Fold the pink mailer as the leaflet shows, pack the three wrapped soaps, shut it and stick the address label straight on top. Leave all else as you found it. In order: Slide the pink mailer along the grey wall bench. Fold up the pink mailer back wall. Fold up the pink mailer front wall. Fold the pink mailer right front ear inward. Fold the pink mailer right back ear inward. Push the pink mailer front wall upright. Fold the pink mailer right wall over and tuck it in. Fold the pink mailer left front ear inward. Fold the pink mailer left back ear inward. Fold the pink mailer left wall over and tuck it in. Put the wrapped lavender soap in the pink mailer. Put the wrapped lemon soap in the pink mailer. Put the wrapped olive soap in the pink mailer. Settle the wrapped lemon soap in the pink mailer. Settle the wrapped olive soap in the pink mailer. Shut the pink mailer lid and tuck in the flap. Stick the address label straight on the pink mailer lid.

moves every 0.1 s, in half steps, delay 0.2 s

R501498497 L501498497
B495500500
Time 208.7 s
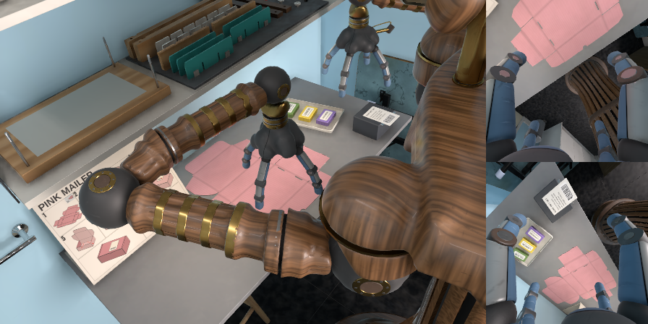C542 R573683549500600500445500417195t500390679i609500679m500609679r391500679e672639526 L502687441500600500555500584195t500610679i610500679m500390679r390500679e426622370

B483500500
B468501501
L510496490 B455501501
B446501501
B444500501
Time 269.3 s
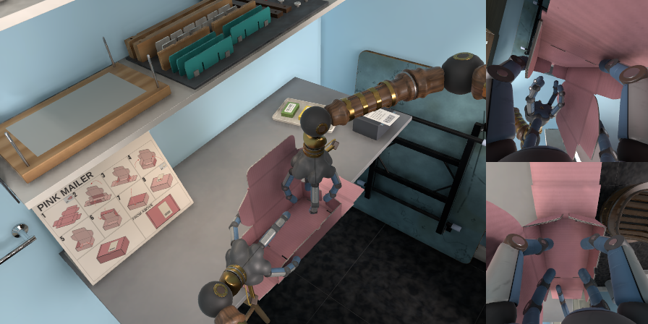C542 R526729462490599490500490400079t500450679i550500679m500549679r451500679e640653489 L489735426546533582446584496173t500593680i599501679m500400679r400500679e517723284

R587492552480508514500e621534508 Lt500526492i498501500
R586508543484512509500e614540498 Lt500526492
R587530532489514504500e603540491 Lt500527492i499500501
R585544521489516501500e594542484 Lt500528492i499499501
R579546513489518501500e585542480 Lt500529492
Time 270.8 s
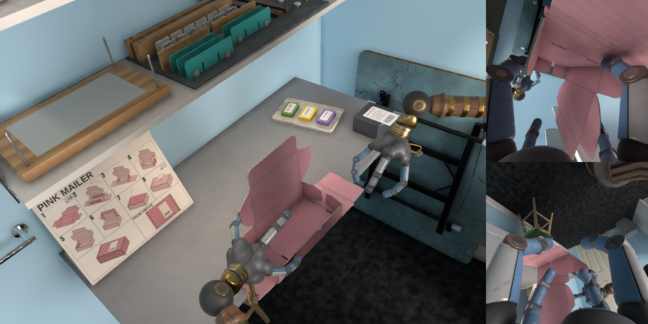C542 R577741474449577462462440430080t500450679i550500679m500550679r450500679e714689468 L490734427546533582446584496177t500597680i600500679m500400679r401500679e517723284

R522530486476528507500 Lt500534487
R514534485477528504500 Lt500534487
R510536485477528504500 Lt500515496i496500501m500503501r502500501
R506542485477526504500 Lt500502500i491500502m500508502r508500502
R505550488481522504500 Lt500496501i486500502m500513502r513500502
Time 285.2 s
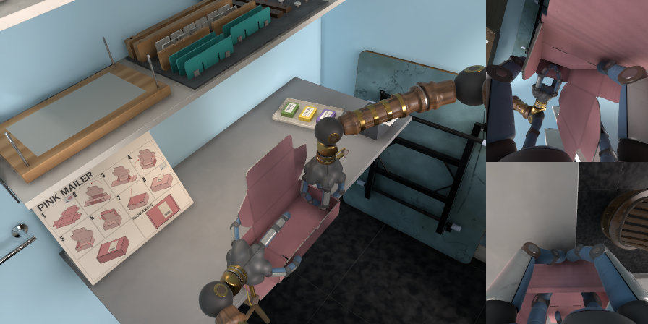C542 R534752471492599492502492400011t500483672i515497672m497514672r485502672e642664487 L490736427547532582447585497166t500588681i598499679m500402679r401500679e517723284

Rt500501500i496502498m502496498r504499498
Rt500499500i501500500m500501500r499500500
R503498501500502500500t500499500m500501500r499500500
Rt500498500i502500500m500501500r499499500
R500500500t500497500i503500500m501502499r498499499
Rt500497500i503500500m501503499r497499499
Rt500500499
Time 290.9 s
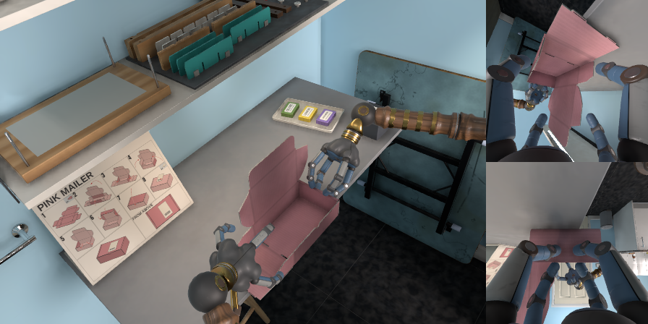C542 R534739477444555438526441424040t500470679i530500679m511530679r471489679e668696476 L477725410527560575429565473139t500583679i602500679m500425679r427500679e507711269

R499464494526504476500m491501500r500508500e487430537 L511496487494508506500t500494500m500512500r512500500
R498474488529502474500m489501501r500511500e479424537 L509498488495508507500t500494500m500512500r512500500
R495476487529502474500m490502501r500510500 L509498488494508506500t500493500m500512500r512500500
R494482485526502474500r500506500 L510500490494508506500t500493500m500511500r505500500
R491486484526500474500 L508500491496510505500t500490500m500506500r505500500
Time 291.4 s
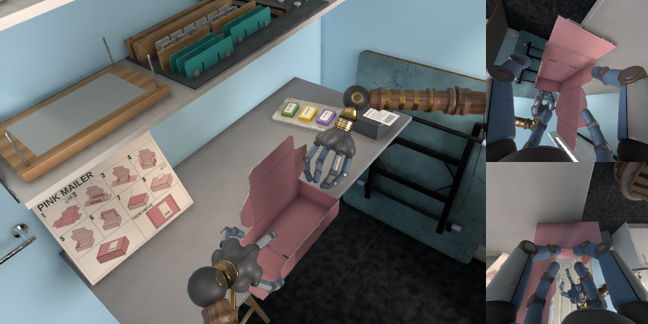C542 R533731476457578455513456411039t500470679i530500679m503529679r471497679e666677486 L480725407530565570424560476111t500573679i602500679m500442679r445500679e504708268

R488490479527498475500m499500500 L508500489496510505500t500488500m500504500
R485496474527496475500e426432512 L509500488495508507500t500488500
R480500468527496475500 L510502490495508507500t500488500
R472502463527498475500 L509506488494508506500t500498500i495500501m500505499r505500499
R460506454527498475500 L508508489494508506500t500492497i480500502m500516495r515500495
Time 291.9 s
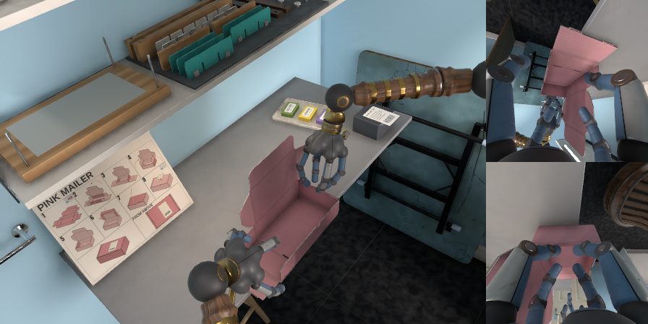C542 R530730471478595477507478403040t500470679i530500679m500530679r471500679e650658490 L482725405531570564419555480086t500555679i602500679m500450679r450500679e502705268

R453516449526498476500e373462470 L508510489494510506500t500496500i497500500m501500500r499500500
R456536454523500480500e385480463 L509512488496510505500i497500498m500495501
R465558462517500486500e405504462 L509512488496508505500i496500498r492500502
R482580476509500492500 L510510490495508507500i491500499
R494590490505500497500 L510508490495508507500i488500500
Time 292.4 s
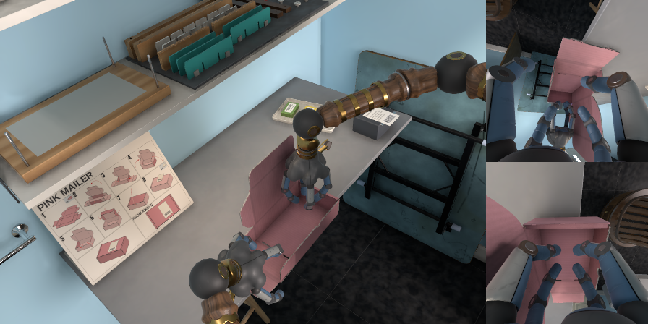C542 R519739460498600498505498400040t500470679i530500679m500530679r471500679e621651483 L483729401533575558415550484078t500550679i590500679m500452679r451500678e500703267

R503566498502500499500 L511508491494508506500i488500500
R504534500 L510510490494510506500i488500500
R503520501 L510510490495510507500i488500500
R503518498 L510510490495508507500i488500500
R503520498 L508512491494508506500i488500500
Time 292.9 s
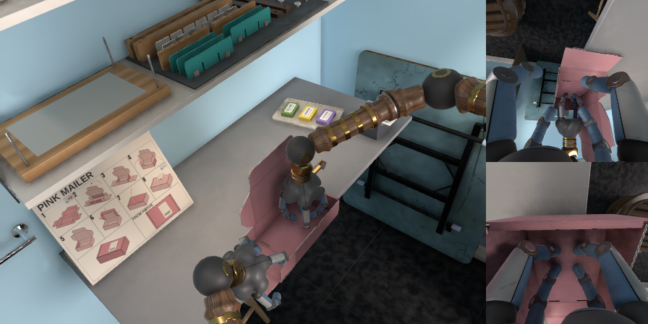C542 R518753459500600500505500400040t500470678i530500679m500530679r471500678e617659479 L486732398532579552411543490079t500550679i572500679m500451679r450500679e499701267

L507512492494508506500i488500500e488486502
Rr499501501 L507512492494508506500i488500500
Ri500501501 L507512492494508506500i489500500
Rt500502499i497501499m500498499r502500499 L508510491494508506500t500492498i491500498m500511497r511500497
Rt500505498i493500497m500493497r507500497 L508510491494510506500t500500499i496500500m500499500r500501500
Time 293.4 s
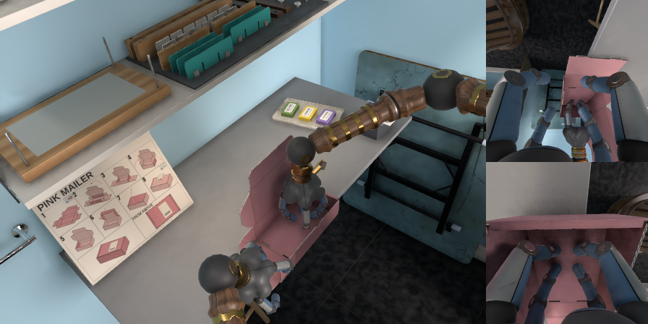C542 R518753459500600500505500400040t500470678i530500678m500530678r471500678e617659479 L487735395531584545408538494079t500550679i554500679m500451679r450500679e497699267

Rt500506497i490500496m500490496r510500496 L508510491495510507500t500502501r498500501
Rt500507497i489500495m500489495r511500495 L508510491495508507500t500504501
Rt500506498i492500496 L510510490496508505500
Ri496500498m500496498r504500498 L510508490496508505500
Rt500492505i512500506m500512506r488500506 L507504492r499500500
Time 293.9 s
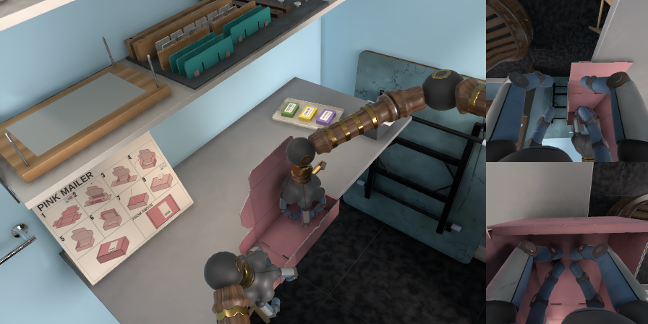C542 R518754460500600501504501400020t500478674i518500673m500518673r482500673e617659479 L489739392530587539405532500079t500549679i550500679m500450679r451500679e496697266

Rt500488507 L503500498498502501500
Rt500487507i512500505r488500505
Rt500487507i510500505m500510505r490500505
Rt500487506i510501504m499510504r490501504
Rt500486506i510501504m499511504r490501504
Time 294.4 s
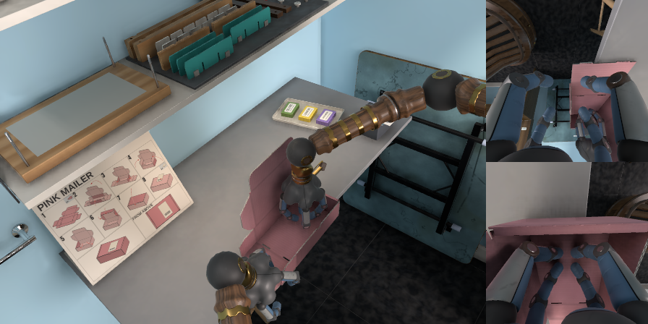C542 R518754459500600501505501400029t500476676i525499676m500524676r475499676e617659479 L490740391530588537405531502080t500549679i550500679m500450679r450500679e496697266

Rt500486506i510501504m499511504r490501504 L502500503
Rt500486506i510501504m499510504r490501504 L504500507
Rt500485506m499510504
Ri509500504r491500504
Rt500485505m500509504
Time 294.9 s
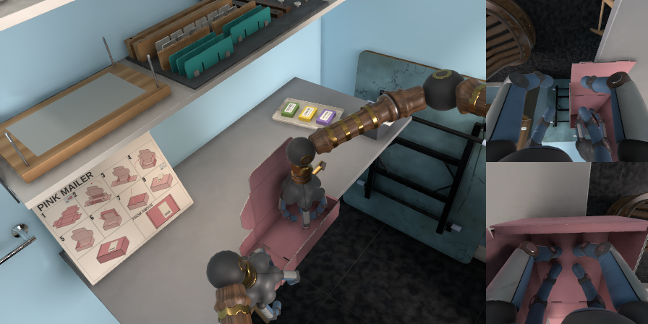C542 R517753459500600500505501400037t500473678i529500678m500529678r471500678e617659479 L490740392530588537405531502080t500549679i550500679m500450679r450500679e495697267

hold
Rt500486504r492500503 L501500502
Le489480497
Rt500488504m499507503 Le476458490
Rt500490504 Le471448489
Rm499506503 Le472448491
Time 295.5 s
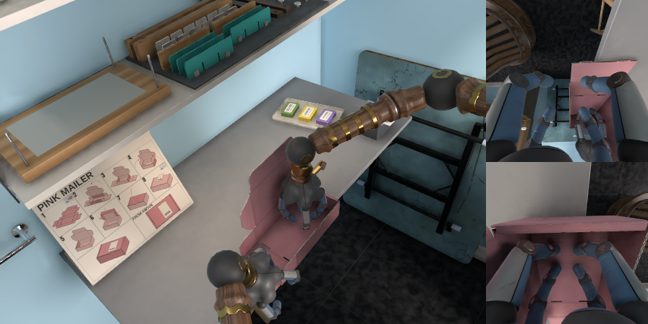C542 R517753459500600500505500400043t500468679i530500679m500531679r469500679e617659479 L490740392530588537405531502080t500549679i550500679m500450679r450500679e493692266

Rt500491504r493500503 L503498501e475448491
Le476448495
Rt500492503r494500502 Le476446498
Rt500493503 Le477448497
Rm499505503
